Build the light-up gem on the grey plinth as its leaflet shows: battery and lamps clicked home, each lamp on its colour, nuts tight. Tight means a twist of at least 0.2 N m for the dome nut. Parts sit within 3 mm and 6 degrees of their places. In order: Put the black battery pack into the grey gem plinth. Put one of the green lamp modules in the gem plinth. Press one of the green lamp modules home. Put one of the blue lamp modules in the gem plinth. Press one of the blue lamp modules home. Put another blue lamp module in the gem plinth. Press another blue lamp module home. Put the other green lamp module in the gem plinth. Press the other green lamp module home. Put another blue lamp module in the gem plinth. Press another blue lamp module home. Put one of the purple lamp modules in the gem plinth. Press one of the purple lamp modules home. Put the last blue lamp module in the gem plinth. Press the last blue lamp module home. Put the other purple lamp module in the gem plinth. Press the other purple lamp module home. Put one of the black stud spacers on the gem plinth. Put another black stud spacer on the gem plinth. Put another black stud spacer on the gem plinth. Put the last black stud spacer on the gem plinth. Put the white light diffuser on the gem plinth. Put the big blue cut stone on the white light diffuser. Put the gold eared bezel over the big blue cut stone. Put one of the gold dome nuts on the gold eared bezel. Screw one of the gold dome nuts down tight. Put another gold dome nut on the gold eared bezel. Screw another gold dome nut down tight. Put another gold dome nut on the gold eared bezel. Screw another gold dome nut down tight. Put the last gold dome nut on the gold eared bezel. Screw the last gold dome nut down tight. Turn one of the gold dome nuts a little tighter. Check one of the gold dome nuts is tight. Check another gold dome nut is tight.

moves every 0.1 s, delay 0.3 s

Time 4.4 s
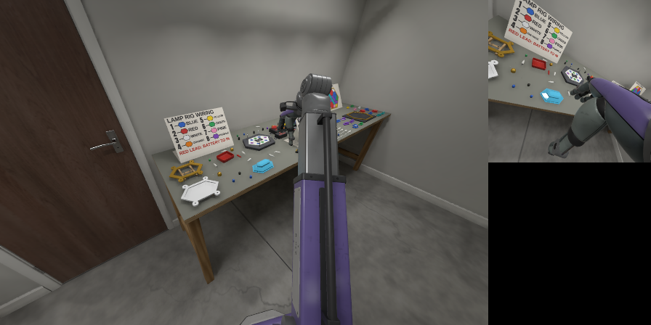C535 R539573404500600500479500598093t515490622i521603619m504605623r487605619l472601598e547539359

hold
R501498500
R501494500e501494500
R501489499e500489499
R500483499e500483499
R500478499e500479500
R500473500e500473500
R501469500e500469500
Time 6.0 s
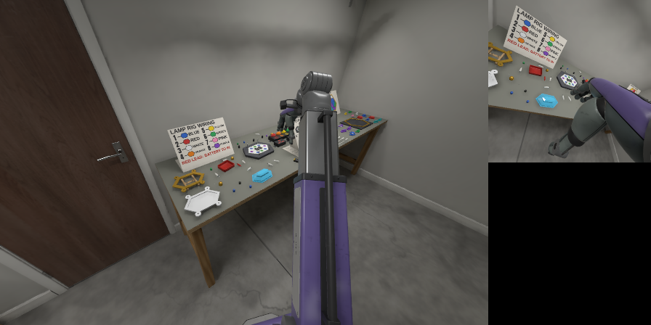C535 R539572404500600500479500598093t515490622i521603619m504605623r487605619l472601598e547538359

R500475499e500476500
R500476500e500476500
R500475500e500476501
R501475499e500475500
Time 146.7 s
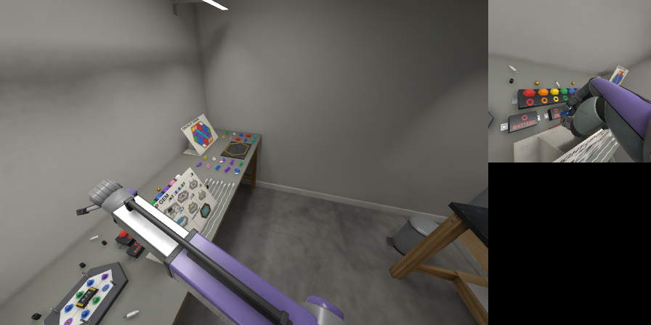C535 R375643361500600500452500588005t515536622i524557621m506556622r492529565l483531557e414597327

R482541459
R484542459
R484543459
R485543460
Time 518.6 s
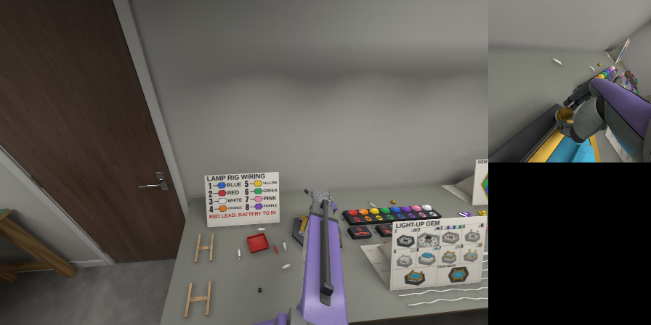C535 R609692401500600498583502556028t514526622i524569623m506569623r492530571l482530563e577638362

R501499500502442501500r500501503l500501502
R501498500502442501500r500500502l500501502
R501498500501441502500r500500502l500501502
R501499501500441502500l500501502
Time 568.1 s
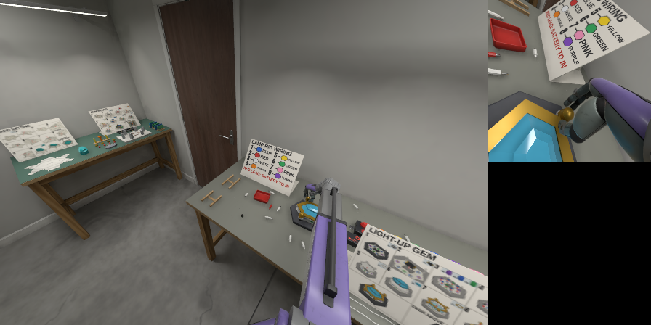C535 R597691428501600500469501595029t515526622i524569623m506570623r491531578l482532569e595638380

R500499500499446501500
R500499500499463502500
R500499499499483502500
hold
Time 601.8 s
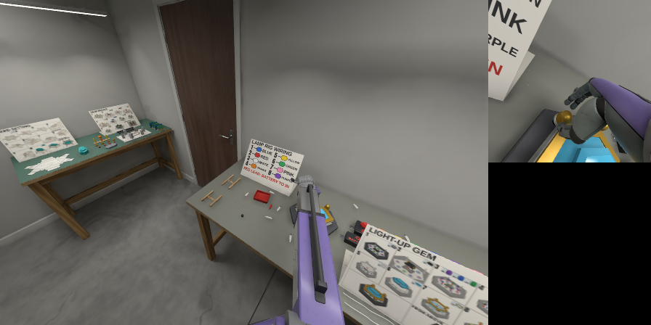C535 R597691429500600500579499561036t515522622i523573623m506573623r491531578l482532570e570638385

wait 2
R498499498500500501500t500502500i500496500m500498500
R496499496t500505500i500492500m500495500
R496499496t500508500i500489499m500492500
Rt500510500i500492499m500490500
Rt500511500i500494499m500490500
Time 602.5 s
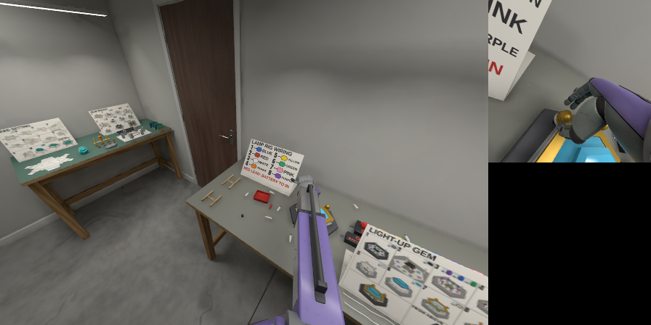C535 R597691429500600500579500561033t515523622i523571623m506572623r491531578l482532570e570638385

Rt501504499i500497500m500498499r500500499
R500500499500501500500t502515493i499492498m499493496r500499496l501499498
R500500499500504500500t503525488i498487496m499488493l502499496
R500499499500519500500r500499496
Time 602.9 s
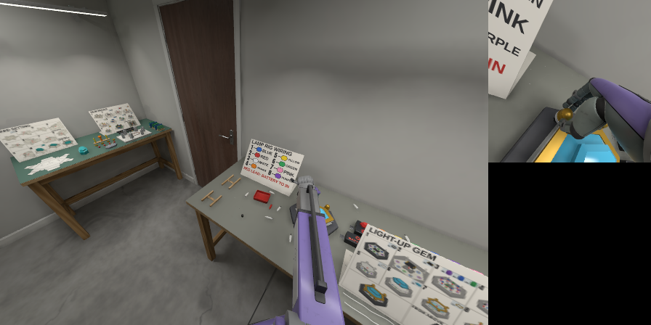C535 R596691428500600500579500561019t515530623i524563623m506565624r491531578l482532570e569638384

R500499500500534500500t504526489i497485496m500486494r500499496l502500496
R500499500499545500500t506529487i496484495m500483493r500499496l501499496
R501499499499549500500t507527488i496485496m499483493r500499496l501499496
R501499498499550500500t507526488r500499496l501499496
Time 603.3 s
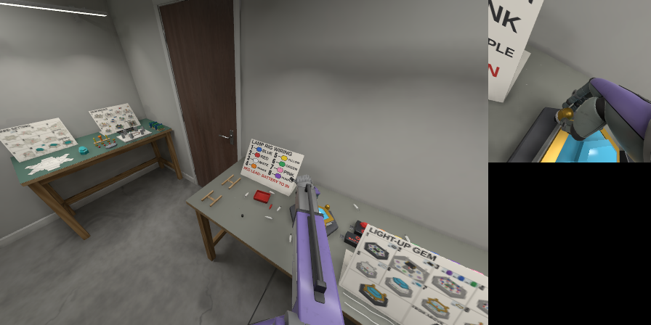C535 R596691428499600500588500548016t513532621i525562622m506565622r491530575l483531566e568638385

R500498497499551500500t510530485i497486495m498480491r500499496l501500496
R500498496499551501500t513533483i497486495m499477489r500499496
R499498495499551501500r500499496l500500498
R499498495499551501500t515532483r500500496l500500498
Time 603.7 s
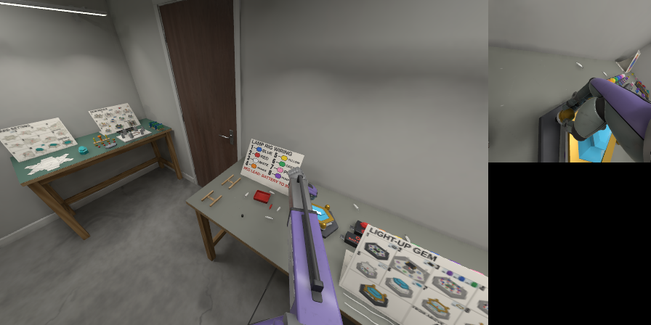C535 R596691429500600501599501487014t510532621i523557622m506567623r492529571l484530561e563638401

R498498495498547501500i497488496
R498498495499532501500i498492497m495476488r500500497l500501499
R496498498499515501500t498522489i498488495m496480492r500500497
R495498500t497514493m495483493
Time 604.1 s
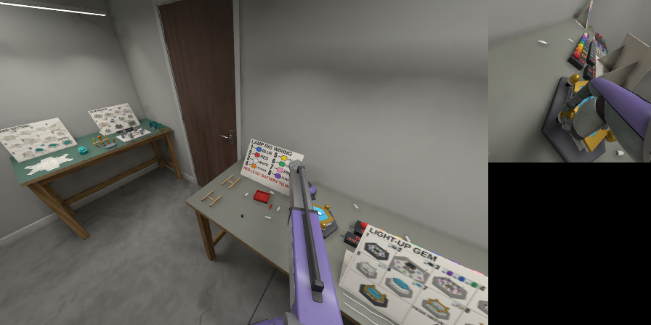C535 R596691428500600501570501429004t520539619i522552620m509565623r492528566l483530557e567638418

Rt496513493i498486495m495484493r500501498
Rt496512494i499486495m496484493
Rt496509496i499488496m498486494r500501500l500500502
R494499500501500501500t494495502i501499499m498495497r499501504l501500506
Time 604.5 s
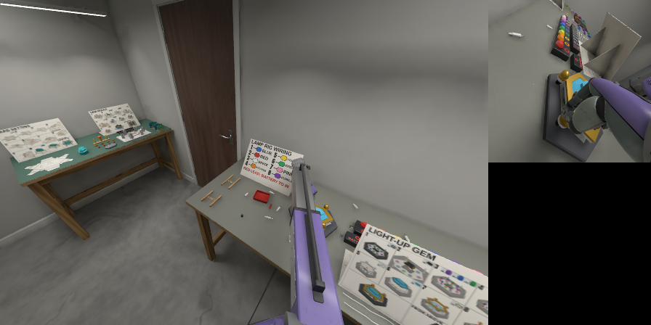C535 R597691428500600500553500415000t523550615i522556621m508561623r492528564l483531556e572639425

Rt493480505i501511501m499507499r499501506l500500511
Rt492474506i501514501m500511499r499502511l499501509
R495496500500499501500t491474506i501512501m499510500l500500505
R497490500t491480503i500506500m498507500l500501502
R500483499500495501500t497493501m498502500r500501503l500501505
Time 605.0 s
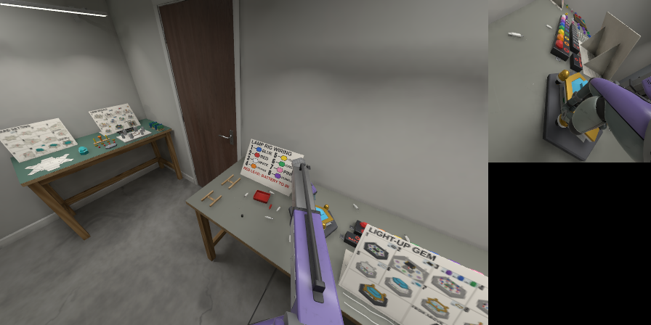C535 R597691428500600500553500415000t523547616i523560622m508563623r492529569l483531561e572639425

R502479498500490500500t500499500i500501499
R502481497500485500500t501503500m500499500r500500501
R503486497500482500500
R505491496500481500500
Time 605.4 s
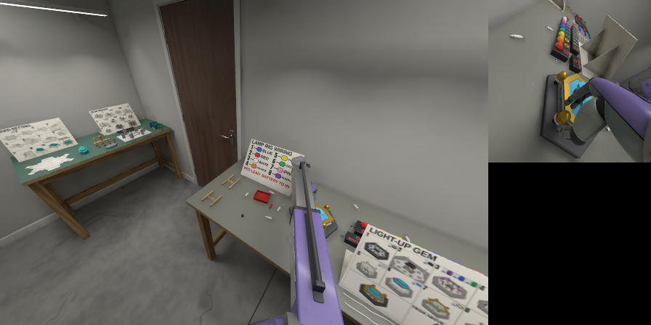C535 R596687428499600500556500417037t514520622i524571623m506573623r491531578l482532568e572636425

R507492495500481500500
R508491494501481500500
R509489494501481500500
R510487493501481499500
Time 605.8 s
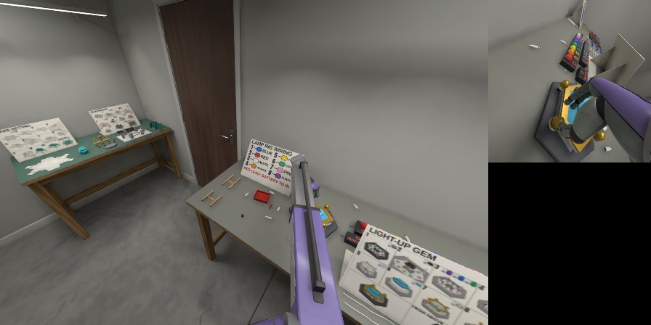C535 R597682427499600500574500433034t515523622i524572623m506573623r491532579l482532570e570631419

R510486493500481499500
R509488493500484499500
R506491495500489500500
R504494497501494500500
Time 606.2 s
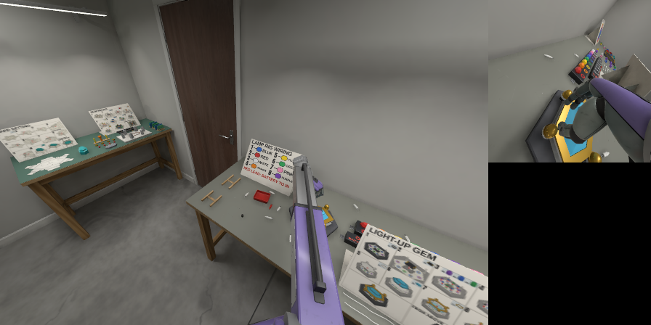C535 R601678425499600500589500454034t515523622i524572623m506573623r491532579l482532570e569627411

R502497498501497500500
hold
hold
hold
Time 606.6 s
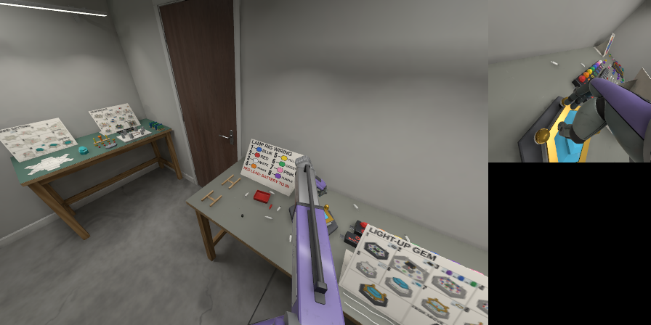C535 R603675424500600500594501466034t515523622i524572623m506573623r491532579l482532570e570624405

B499503495
B494512482
B488524464
B484535449
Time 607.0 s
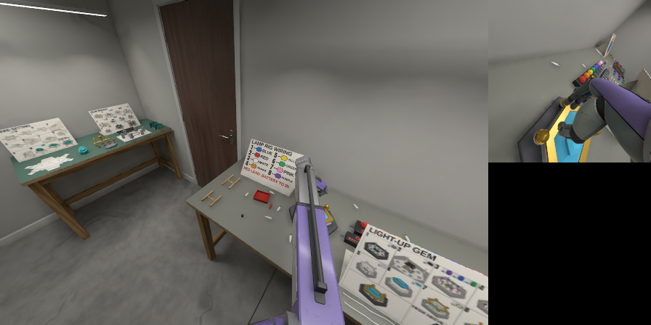C535 R603675423500600500594501467034t515523622i524572623m506573623r491532579l482532570e570624404

R498498498500500500500 B481541440
B481542438
B483538443
B487530455
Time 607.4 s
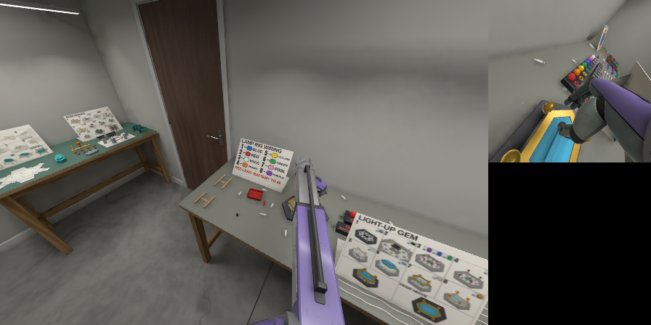C535 R603675423500600500594501467034t515523622i524572623m506573623r491532579l482532570e569624404

B492517474
hold
hold
hold
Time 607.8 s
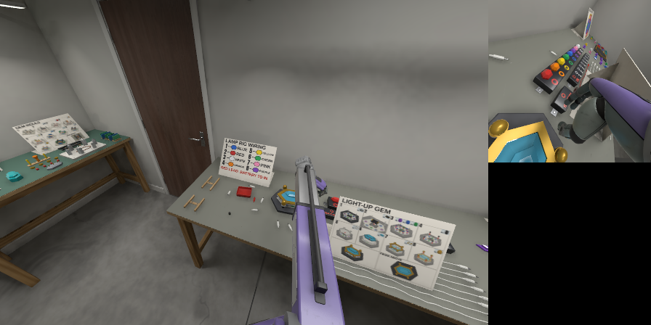C535 R604675424500600500594501467034t515523622i524572623m506573623r491532579l482532570e570624406

hold
hold
R499499498500497500500
R497500498500493500500
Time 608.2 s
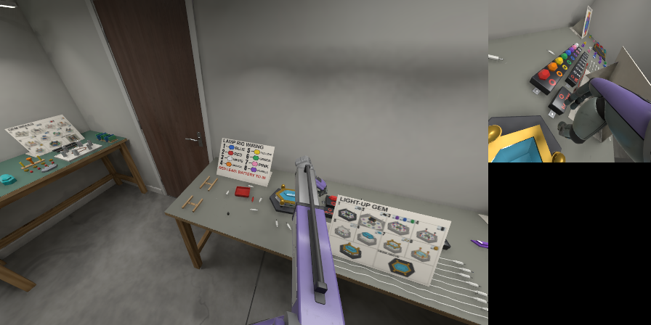C535 R603675423499600500594501467034t515523622i524572623m506573623r491532579l482532570e570624405

R493501497500488500500
R491501496500483500500
R489501495500480500500
R489501494501479500500
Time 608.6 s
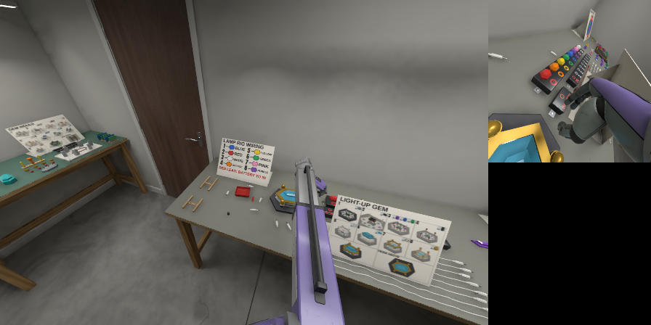C535 R603675423499600500596501472034t515523622i524572623m506573623r491532579l482532570e569625403

R489502495501479500500
R489502494501479500500
R488502495500478500500
R488501495500478500500
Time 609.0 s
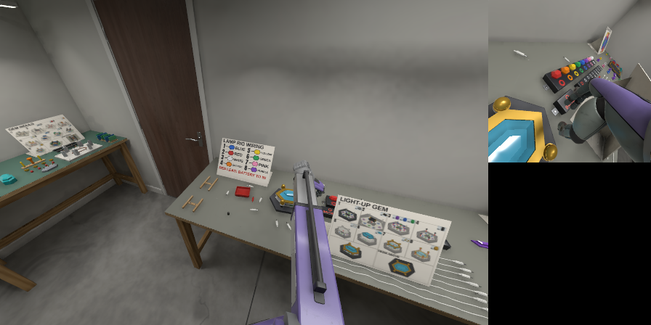C535 R599676422500600500600500498034t515523622i524572623m506573623r491532579l482532570e566625395

R489501495500479500500
R489501495501479500500
R489502494501479500500
R489502494501479500500
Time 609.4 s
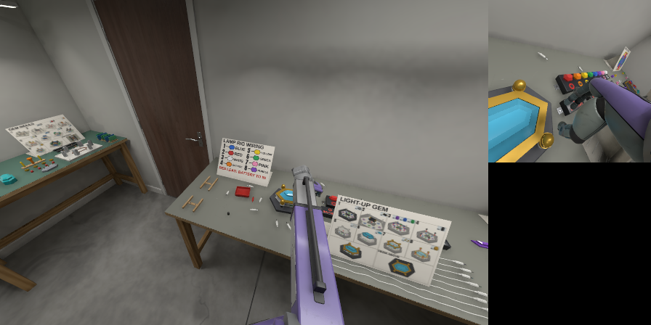C535 R594677420500600499596500527034t515523622i524572623m506573623r491532579l482532570e563626386

R490502495500479500500
R490502495500479500500
R490504495501479500500
R490507495501480501500
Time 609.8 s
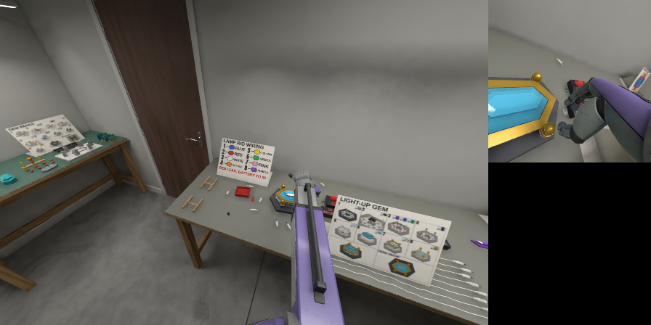C535 R590678418500600500585500553034t515523622i524572623m506573623r491532579l482532570e562627377

R492511496500485501500
R495513497500491500500
R498509498500496500500
hold
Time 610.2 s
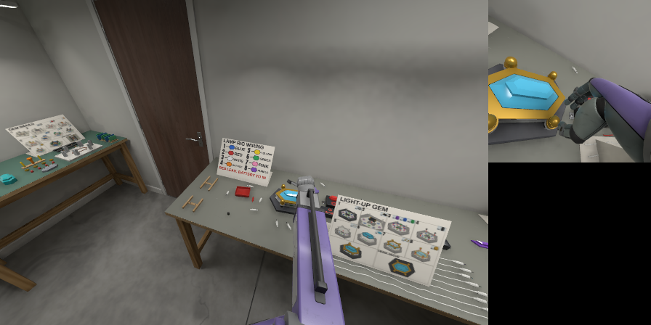C535 R586680417500600500567500574034t515523622i524572623m506573623r491532579l482532570e563629370

hold
hold
hold
hold
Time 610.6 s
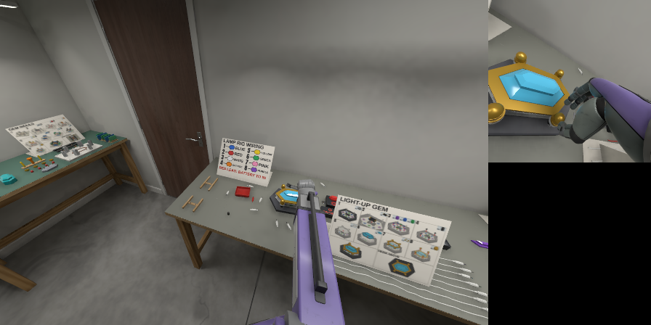C535 R585683416500600500563500577034t515523622i524572623m506573623r491532579l482532570e564631368

R501500500
hold
hold
R501499499
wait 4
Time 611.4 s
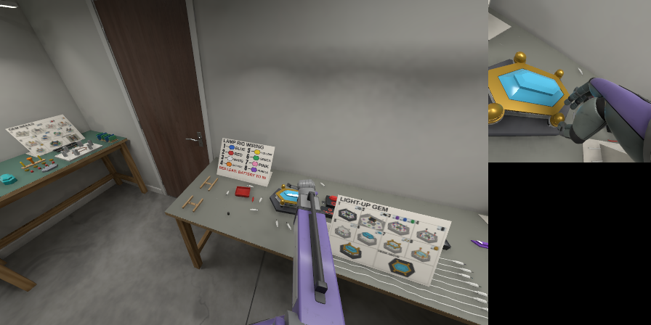C535 R585683416500600500563500577034t515523622i524572623m506573623r491532579l482532570e564632368

hold
R499504499
R498509499500499500500
R498513499
R498514499
R499513499
R500511500
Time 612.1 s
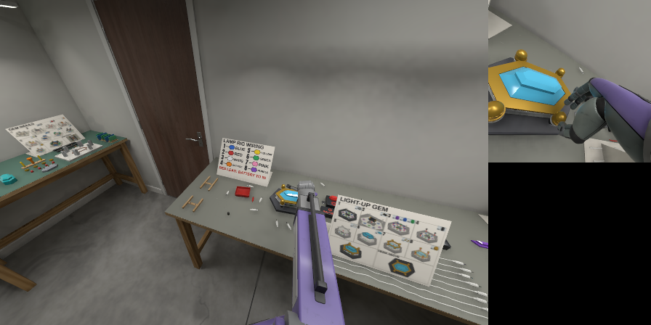C535 R585686416500600500563500578034t515523622i524572623m506573623r491532579l482532570e564633368

R500506500
hold
R500500499
hold
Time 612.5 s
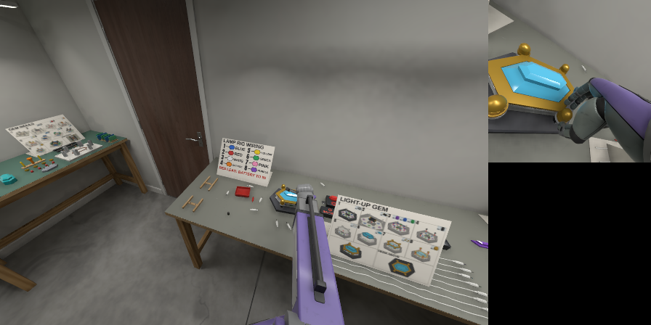C535 R585690416500600500563500578034t515523622i524572623m506573623r491532579l482532570e564637368

hold
Rt500504500i500498500m500497500
Rt500507500i500494500m500494500
R500499499501501500500t500510500i500491500m500491500
R500499500501505500500t500511500i500489499m500489500
R500500500500519500500t501504499i500499500m500498500
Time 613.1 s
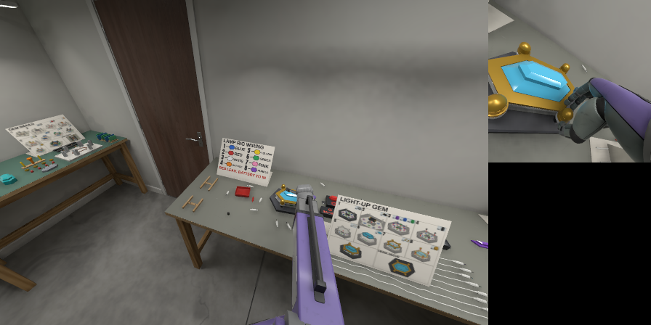C535 R585691416500600500563500578031t515525622i524571623m506571623r491532579l482532570e564638368

R500500500499535500500t502516493i499495498m500493496r500499496l501500498
R500500499500545500500t504529485i498489496m499485492l501499496
R500499500500549500500t505533482i497484494m499481490r500499496l502499496
R501498500500550500500i497485495r500499496l502499496
